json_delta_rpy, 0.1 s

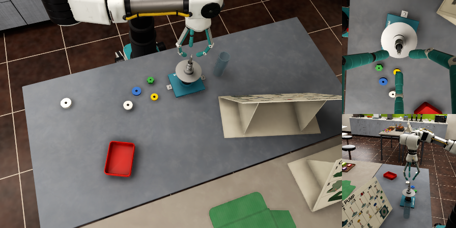R 489 17 1061, 0 -1 -100, 92 -39 0, 41, tips 0 -27 199, 23 13 200, -23 14 200. Base. Camera 935 -310 1791, -32 19 -93, 43 90 4

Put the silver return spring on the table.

{"arm": {"position": {"x": 0.2, "y": -0.1, "z": -20.0}}}
